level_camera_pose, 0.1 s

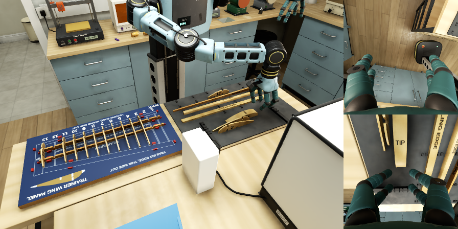R 353 561 702, 5 100 2, -37 0 93, 34, tips 18 -25 131, 19 25 131, -19 25 131, -19 -25 131. L 599 372 1167, 0 100 0, -83 0 -55, 112, tips 19 66 131, 19 -66 131, -19 -66 131, -19 66 131. Base. Camera 1482, -2 66 75, 100 3 0
R588640426505600502463500593034t500500500i500500500m500500500r500500500 L650593542500600500417500445112t500500500i500500500m500500500r500500500 B500500500

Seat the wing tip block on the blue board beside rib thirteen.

R588645426505600502463500593033
